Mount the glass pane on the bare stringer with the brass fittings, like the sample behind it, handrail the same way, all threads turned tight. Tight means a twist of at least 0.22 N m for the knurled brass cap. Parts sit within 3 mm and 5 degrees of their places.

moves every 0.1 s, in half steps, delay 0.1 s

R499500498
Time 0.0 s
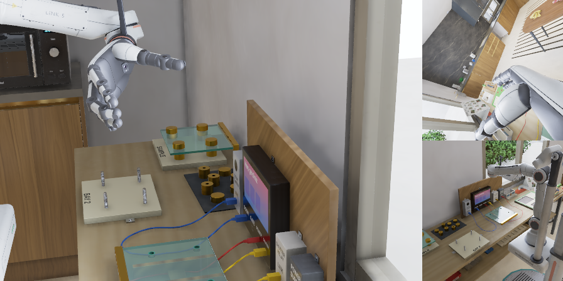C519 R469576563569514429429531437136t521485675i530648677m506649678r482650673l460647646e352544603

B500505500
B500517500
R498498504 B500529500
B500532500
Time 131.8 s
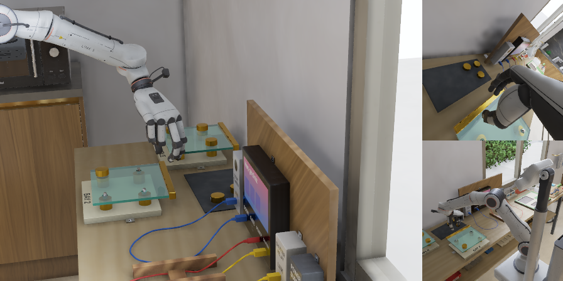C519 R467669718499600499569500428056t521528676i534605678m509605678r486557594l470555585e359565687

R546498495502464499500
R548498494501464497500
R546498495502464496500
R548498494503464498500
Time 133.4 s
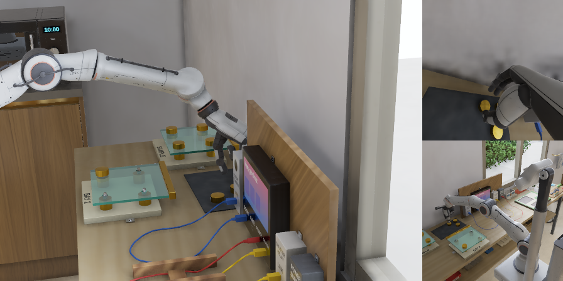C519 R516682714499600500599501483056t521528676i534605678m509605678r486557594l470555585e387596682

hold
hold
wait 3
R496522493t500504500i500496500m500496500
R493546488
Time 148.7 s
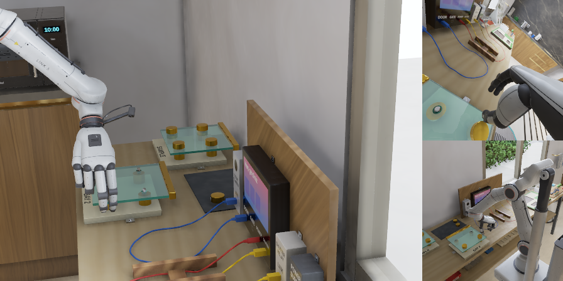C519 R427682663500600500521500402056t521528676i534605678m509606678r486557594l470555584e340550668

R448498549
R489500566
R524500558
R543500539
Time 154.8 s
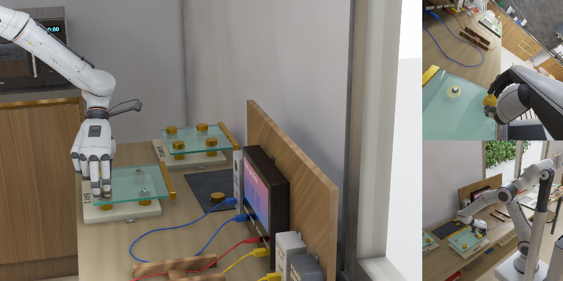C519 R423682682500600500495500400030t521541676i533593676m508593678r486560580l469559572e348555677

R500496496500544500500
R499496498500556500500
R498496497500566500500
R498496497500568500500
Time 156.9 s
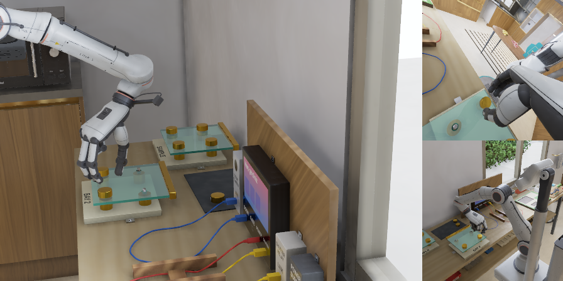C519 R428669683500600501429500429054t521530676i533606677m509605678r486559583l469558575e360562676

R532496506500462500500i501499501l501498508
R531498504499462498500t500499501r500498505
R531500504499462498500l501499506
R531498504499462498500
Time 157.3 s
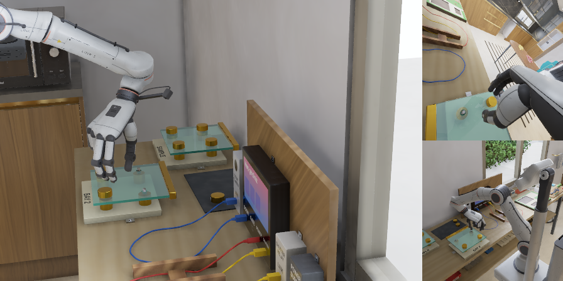C519 R435669685499600500453500412056t521528677i534605678m509606678r486556591l469555583e360563679

R531498504499462498500r500500503
R531498504499462498500r500501502
R531498504502464499500
R531498504502464499500
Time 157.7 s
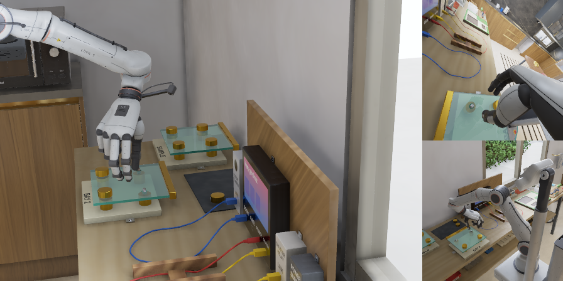C519 R442669686499600500479500402056t521528677i534605678m509606678r486557593l470555585e359562680

R531498504501462497500
R531498504501462497500
R531496504501464497500
R531498504499464498500
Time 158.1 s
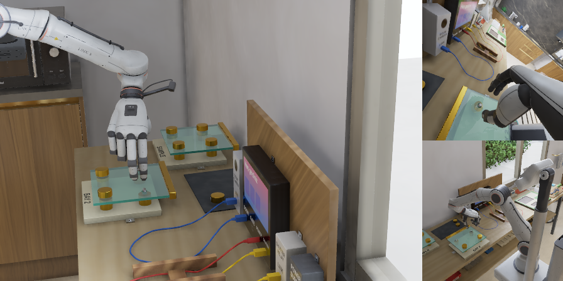C519 R450669687499600500508500400056t521528677i534605678m509606678r486557593l470555585e358561680

R531498504499464498500
R532498506502464499500
R531496504502462499500
R533498503501462497500
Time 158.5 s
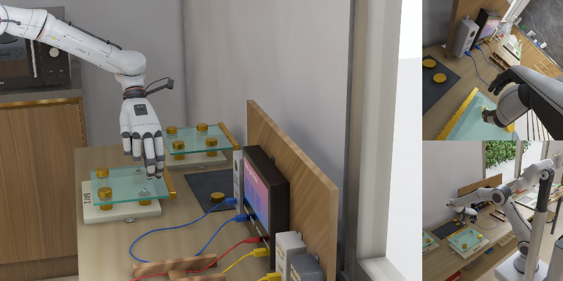C519 R457669689499600499536500407056t521528677i534605678m509606678r486557593l470555585e356560679

R531498504501464497500
R531498504502464499500
R531496504502464499500
R530498503503464498500
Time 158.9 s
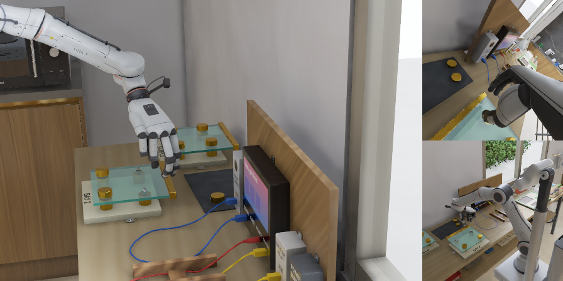C519 R464669690499600499561500420056t521528677i534605678m509606678r486557593l470555585e356559677

R530498503502464496500
R533498503501462497500
R532498506502462499500
R533498503502464499500
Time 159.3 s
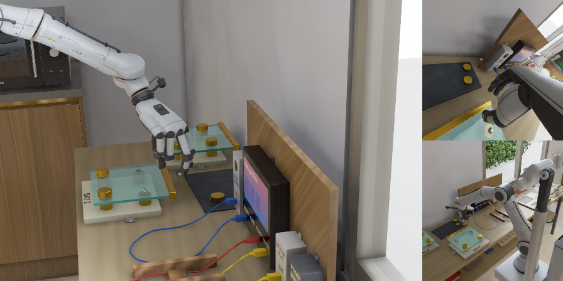C519 R472669692499600499581500441056t521528677i534605678m509606678r486557593l470555585e356559674

R535500504503464498500
R541502505503464498500
R551510506501464497500
R562520509501466497500
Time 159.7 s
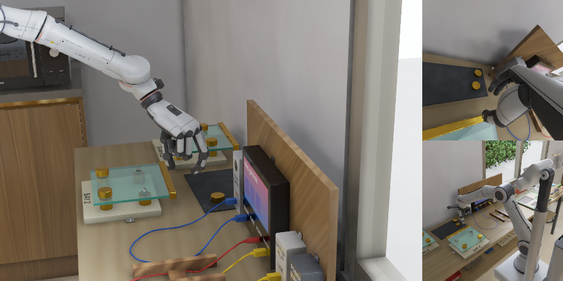C519 R481671694499600499594500466056t521528677i534605678m509606678r486557593l470555585e360561673

R576538512503476498500
R587550514503488498500
R576548512
R555536508
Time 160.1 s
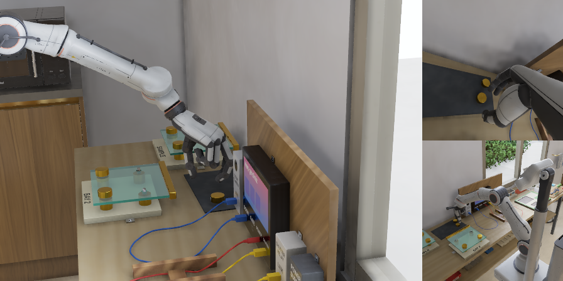C519 R498680697498600499597501477056t521528677i534605678m509606678r486557593l470555585e374573674

R528518504
hold
hold
hold
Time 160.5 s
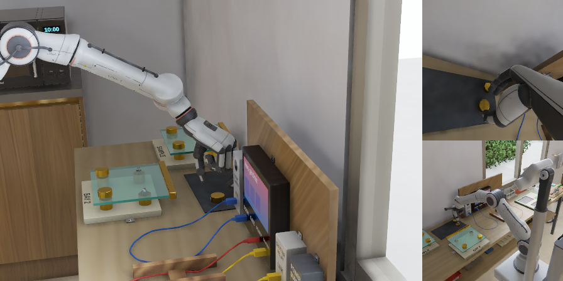C519 R502683698500600500597500477056t521528677i534605678m509606678r486557593l470555585e377577675

hold
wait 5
R497496499
hold
hold
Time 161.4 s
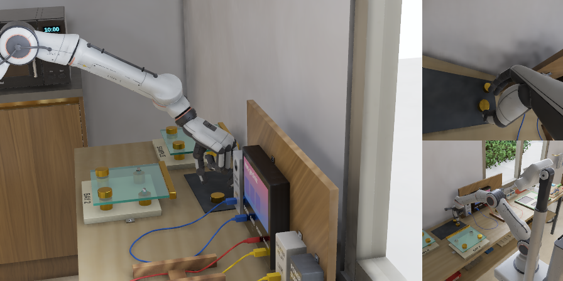C519 R502683698500600500597500477056t521528677i534605678m509606678r486557593l470555585e376577675

R499498498
R499502498t500504500i500496500m500496500
R498522497500498500500t500506500i500494500m500494500
R495546496i500494500
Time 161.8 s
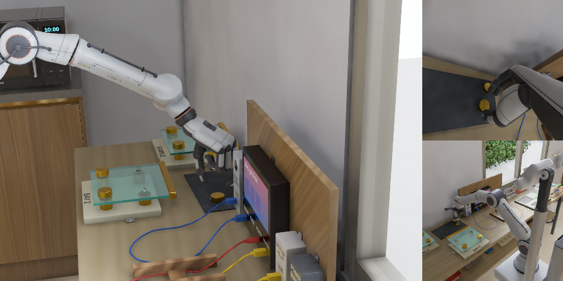C519 R502684698500600500597500477049t522531677i534601678m509602678r486557593l470555585e377577675

R495554496t500505500i500494500m500494500
R496548498t500505500i500494500m500494500
R497526499t500505500i500494500m500494500
R497508499t500505500i500494500m500494500
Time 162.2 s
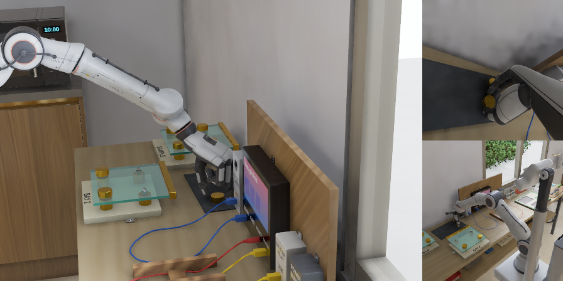C519 R501695697500600500597500478036t522537677i534594678m509595678r486557593l470555585e380581675

Rt500501500i500494500m500494500
Rt500503499i499498499m500498499
Rt501515496i498494498m499494497r500501498l500501498
Rt502529492i498489496m499489495r500500496l501500496
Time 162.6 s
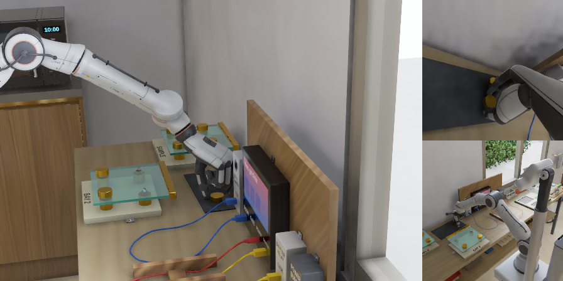C519 R501695697500600500597500478033t521538677i534591678m509593678r486557593l470555584e380581676

Rt503536488i498484495m499484493r500500496l501501496
Rt503534489i498483495r500500496l501501496
Ri497482495m499483494r499500496l501501496
Rr499500496
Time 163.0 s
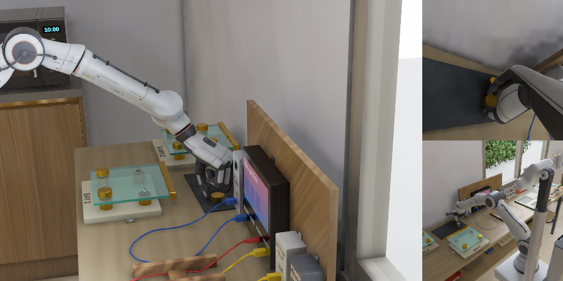C519 R501695697500600500597500478030t521540677i534591678m509592678r486557587l470557579e380581676

Rr500501496l500501497
Rr500501496l500501497
hold
Rm500484493r499501497l500501497
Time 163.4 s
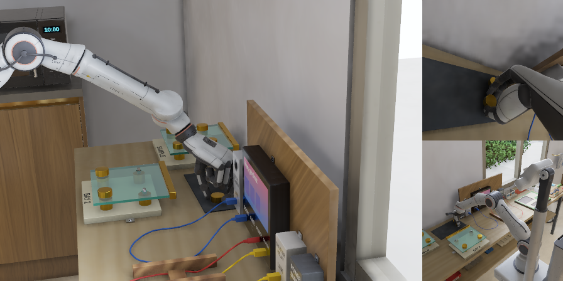C519 R501695697500600500597500478030t521540677i534591678m508592678r486558583l470558575e380581676

R499492498
R499468498
R499440498i498483494r500502498l500501499
R497412499
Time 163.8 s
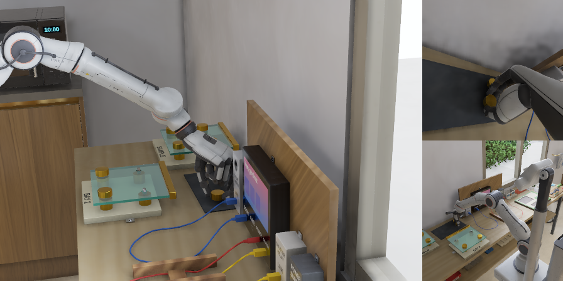C519 R501688697500600500597500478030t521540677i534591678m508592678r486559581l469559573e378578675

R488402503
R459412518500496500500
R430436534500492500500
R405464548501492502500
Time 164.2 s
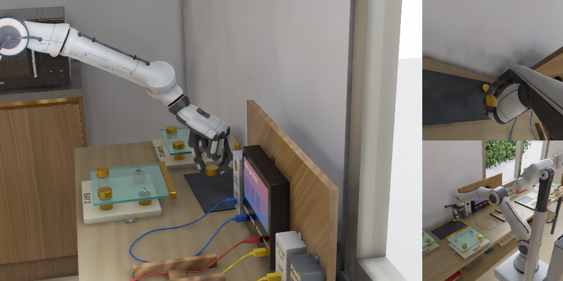C519 R493671701501600500598499480030t521540677i534590678m508592678r486560580l469560573e367567674

R391486552499490503500
R386500555499488503500
R386500555499488503500
R385500553499490503500
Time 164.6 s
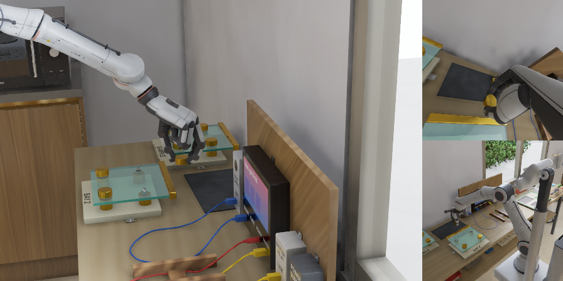C519 R470669713501600500599499488030t521540677i534590678m508592678r486560580l469560573e352556675

R386500555501490502500
R386502555502490503500
R396506548500490504500
R426520532
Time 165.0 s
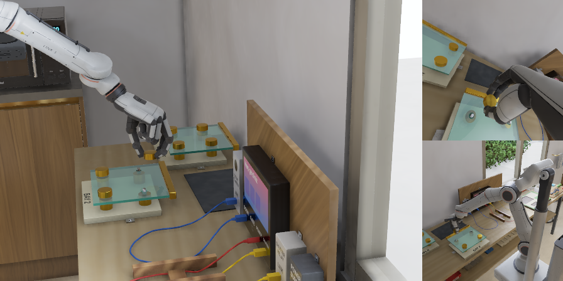C519 R446670724501600500600499495030t521540677i534590678m508592678r486560580l469560573e338550674

R461532517499496503500
R484526505
hold
hold
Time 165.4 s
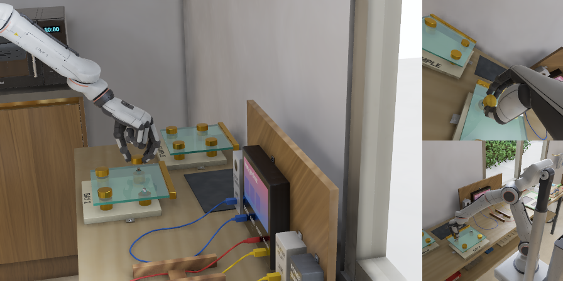C519 R441675727501600499600499497030t521540677i534590678m508592678r486560580l469560573e337550676

R499498498501500502500
R499498498
hold
hold
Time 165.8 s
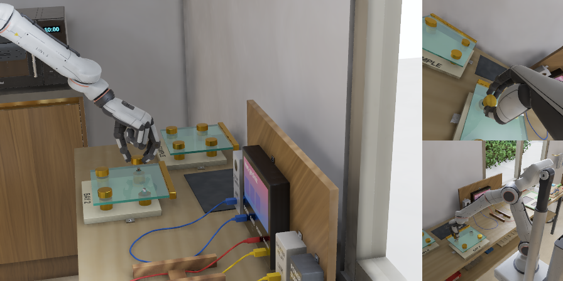C519 R441675727500600500600500497030t521540677i534590678m508592678r486560580l469560573e338550676

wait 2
R500510500
R501524502
R500528500
R499522498
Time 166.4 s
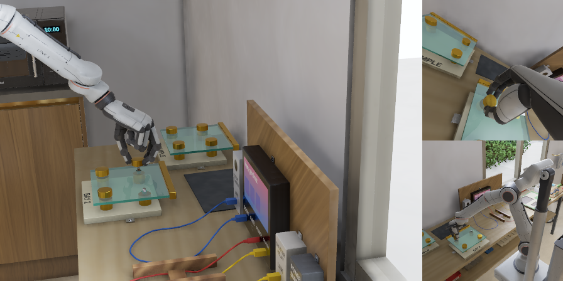C519 R441678727500600500600500497030t521540677i534590678m508592678r486560580l469560573e340551677

R499510498502506499500
R501500497502514499500
R499500494500526500500m500486495r500501499
R496500493498538501500
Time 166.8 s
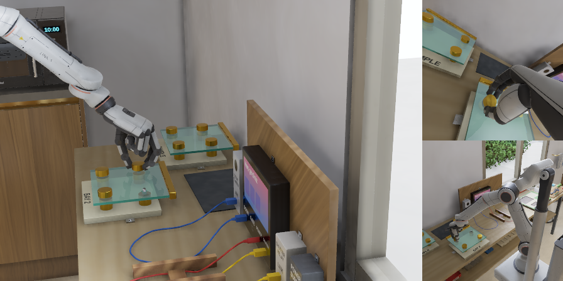C519 R441680727500600501599500490029t521540677i535590678m508591677r486560580l469560573e341552679

R496500498498546501500
R496500500498548501500
R499500503500548500500
R503500501500550500500
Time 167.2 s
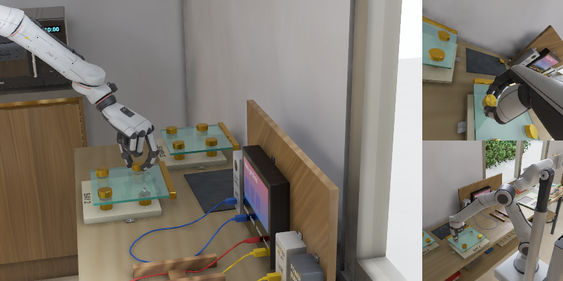C519 R441680727500600501590500457030t521540677i535590678m509592678r486561579l469560572e344555685

R501500497498550501500
R500500496498548501500
R500500496500548500500
R498500497501548502500
